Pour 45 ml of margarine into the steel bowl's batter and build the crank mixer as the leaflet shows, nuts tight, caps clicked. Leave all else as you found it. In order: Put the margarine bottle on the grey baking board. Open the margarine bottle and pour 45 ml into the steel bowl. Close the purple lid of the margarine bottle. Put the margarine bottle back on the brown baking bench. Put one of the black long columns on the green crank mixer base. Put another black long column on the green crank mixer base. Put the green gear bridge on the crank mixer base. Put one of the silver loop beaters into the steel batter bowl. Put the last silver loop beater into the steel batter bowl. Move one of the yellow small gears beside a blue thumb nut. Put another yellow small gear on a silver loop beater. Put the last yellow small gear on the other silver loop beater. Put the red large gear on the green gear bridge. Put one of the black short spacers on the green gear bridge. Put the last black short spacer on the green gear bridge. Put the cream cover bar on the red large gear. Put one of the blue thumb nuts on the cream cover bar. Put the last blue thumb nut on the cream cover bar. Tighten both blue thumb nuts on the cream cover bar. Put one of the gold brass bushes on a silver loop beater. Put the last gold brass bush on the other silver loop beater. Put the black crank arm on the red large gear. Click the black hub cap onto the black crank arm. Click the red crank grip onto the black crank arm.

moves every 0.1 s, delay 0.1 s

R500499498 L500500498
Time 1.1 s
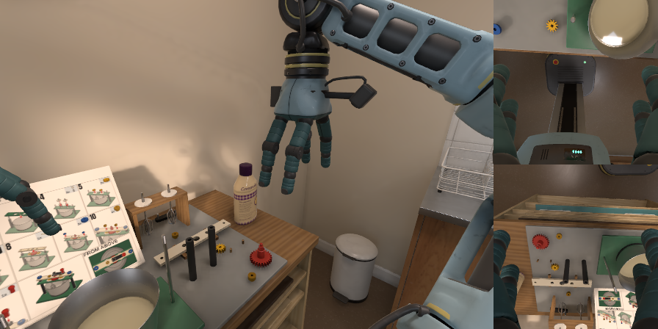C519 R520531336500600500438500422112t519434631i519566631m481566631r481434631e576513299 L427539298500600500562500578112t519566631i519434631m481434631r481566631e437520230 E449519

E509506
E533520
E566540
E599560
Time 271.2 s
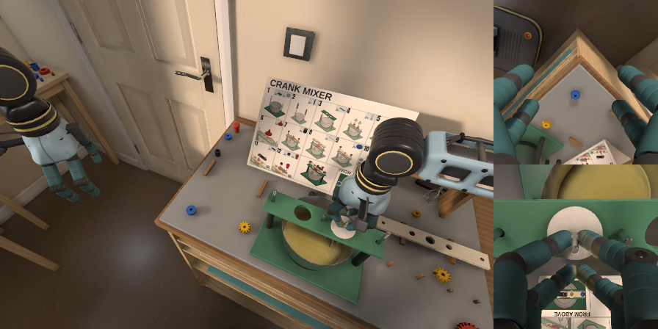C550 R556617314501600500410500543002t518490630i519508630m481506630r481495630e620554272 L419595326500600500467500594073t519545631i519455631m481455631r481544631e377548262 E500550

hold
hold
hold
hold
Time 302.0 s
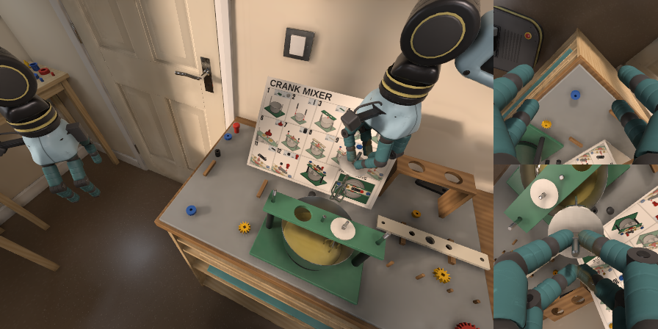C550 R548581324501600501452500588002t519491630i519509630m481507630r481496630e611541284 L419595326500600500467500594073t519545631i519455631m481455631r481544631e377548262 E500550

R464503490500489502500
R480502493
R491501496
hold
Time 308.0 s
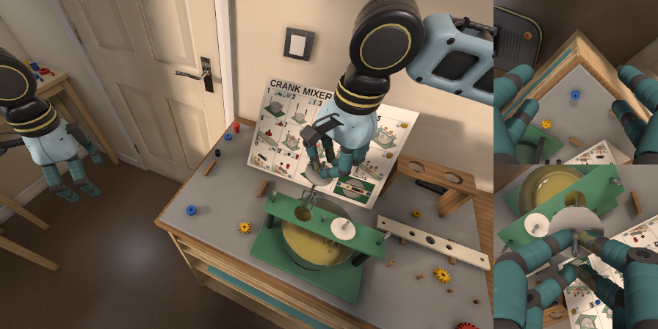C550 R538582322499600500444499583002t519491630i519509630m481507630r481496630e606540288 L419595326500600500467500594073t519545631i519455631m481455631r481544631e377548262 E500550

hold
hold
hold
hold
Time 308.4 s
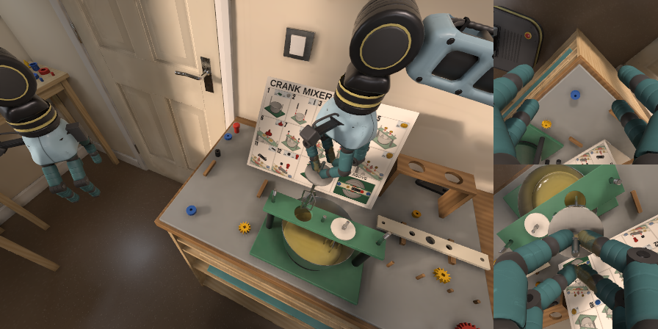C550 R538582322499600500444499583002t519491630i519509630m481507630r481496630e606540288 L419595326500600500467500594073t519545631i519455631m481455631r481544631e377548262 E500550

hold
hold
hold
hold
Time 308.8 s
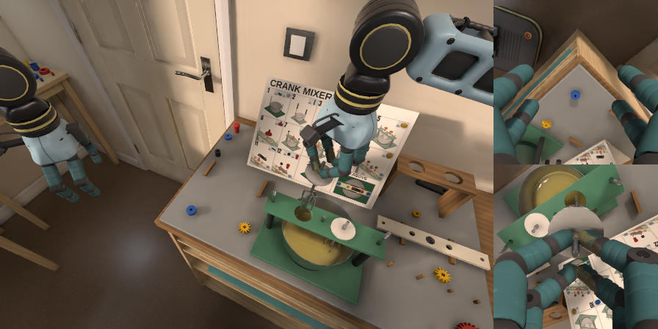C550 R538582322499600500444499583002t519491630i519509630m481507630r481496630e606540288 L419595326500600500467500594073t519545631i519455631m481455631r481544631e377548262 E500550

hold
hold
hold
hold
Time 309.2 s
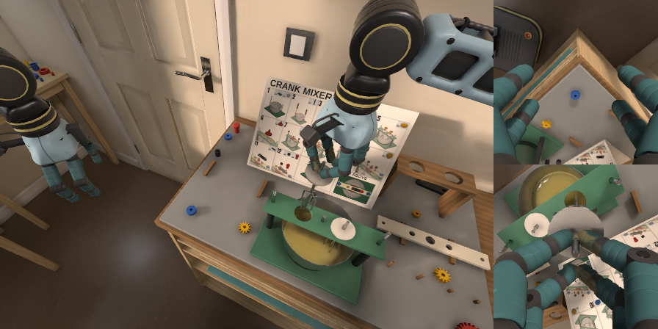C550 R538582322499600500444499583002t519491630i519509630m481507630r481496630e606540288 L419595326500600500467500594073t519545631i519455631m481455631r481544631e377548262 E500550

hold
hold
hold
hold
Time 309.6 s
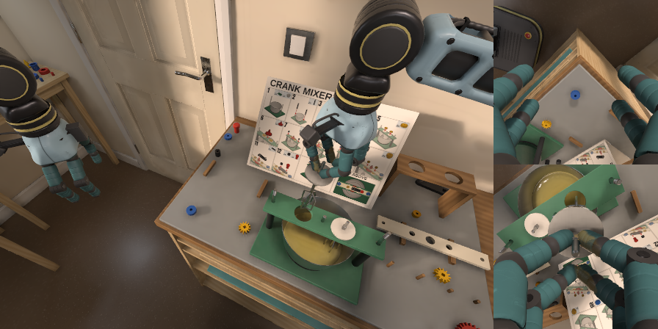C550 R538582322499600500444499583002t519491630i519509630m481507630r481496630e606540288 L419595326500600500467500594073t519545631i519455631m481455631r481544631e377548262 E500550

hold
hold
hold
hold
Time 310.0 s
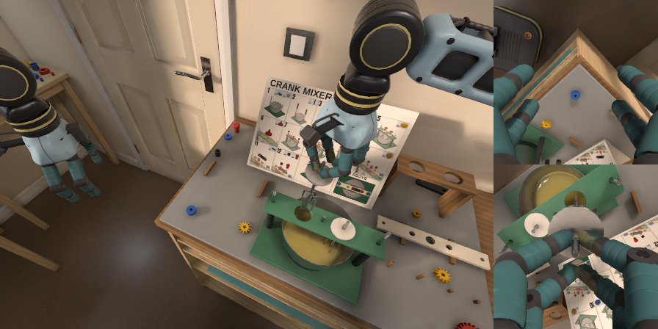C550 R538582322499600500444499583002t519491630i519509630m481507630r481496630e606540288 L419595326500600500467500594073t519545631i519455631m481455631r481544631e377548262 E500550

hold
hold
hold
hold
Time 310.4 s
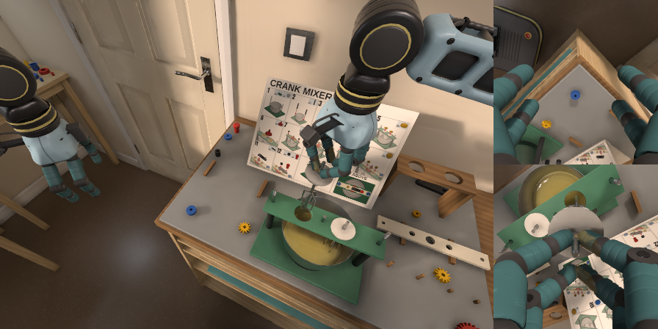C550 R538582322499600500444499583002t519491630i519509630m481507630r481496630e606540288 L419595326500600500467500594073t519545631i519455631m481455631r481544631e377548262 E500550

hold
hold
hold
hold
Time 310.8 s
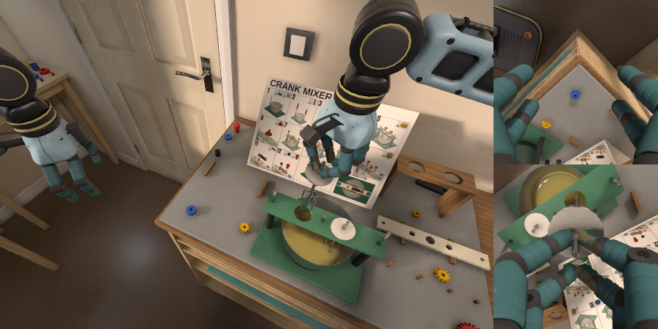C550 R538582322499600500444499583002t519491630i519509630m481507630r481496630e606540288 L419595326500600500467500594073t519545631i519455631m481455631r481544631e377548262 E500550

hold
hold
hold
hold
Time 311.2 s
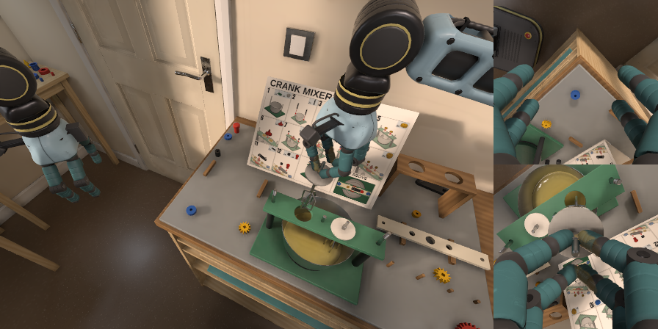C550 R538582322499600500444499583002t519491630i519509630m481507630r481496630e606540288 L419595326500600500467500594073t519545631i519455631m481455631r481544631e377548262 E500550

hold
hold
hold
hold
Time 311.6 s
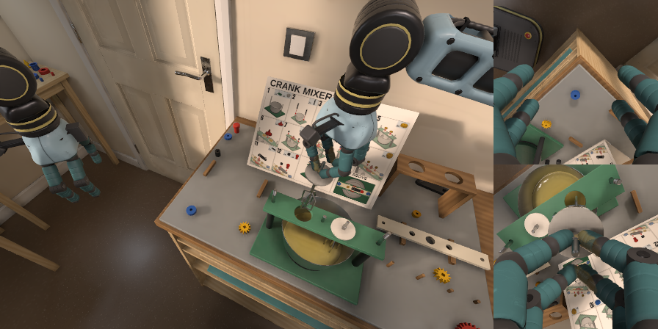C550 R538582322499600500444499583002t519491630i519509630m481507630r481496630e606540288 L419595326500600500467500594073t519545631i519455631m481455631r481544631e377548262 E500550

hold
hold
hold
hold
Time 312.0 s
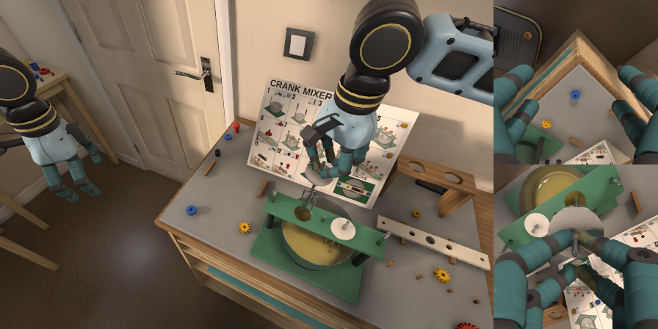C550 R538582322499600500444499583002t519491630i519509630m481507630r481496630e606540288 L419595326500600500467500594073t519545631i519455631m481455631r481544631e377548262 E500550

hold
hold
hold
hold
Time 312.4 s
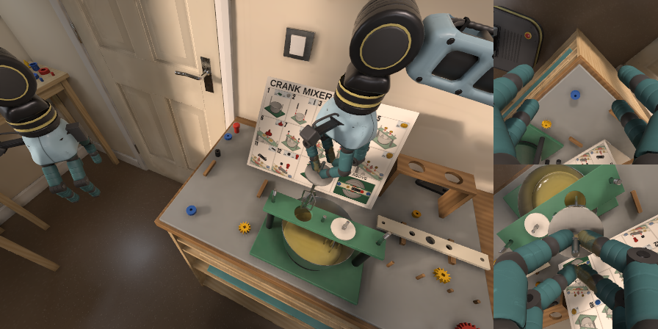C550 R538582322499600500444499583002t519491630i519509630m481507630r481496630e606540288 L419595326500600500467500594073t519545631i519455631m481455631r481544631e377548262 E500550

hold
hold
hold
hold
